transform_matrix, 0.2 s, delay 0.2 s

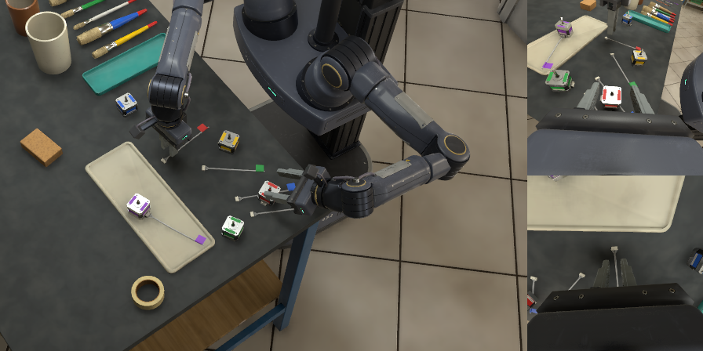R 546 152 903, 0 0 -100, 23 -97 0, 20. L 388 385 936, 40 -76 -51, -86 -50 7, 57. Camera 997 1078 2484, -33 -40 -85, -84 53 7
right matrix: 0.973 0.230 0.003 0.546 0.230 -0.973 -0.002 0.152 0.002 0.003 -1.000 0.903; gripper: 0.020
left matrix: 0.312 -0.863 0.398 0.388 -0.412 -0.501 -0.761 0.385 0.856 0.074 -0.512 0.936; gripper: 0.057

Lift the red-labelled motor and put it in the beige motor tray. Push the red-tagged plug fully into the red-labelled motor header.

right matrix: 0.973 0.229 0.003 0.548 0.229 -0.973 -0.002 0.152 0.002 0.003 -1.000 0.888
left matrix: 0.311 -0.863 0.399 0.389 -0.409 -0.500 -0.763 0.385 0.858 0.075 -0.508 0.915
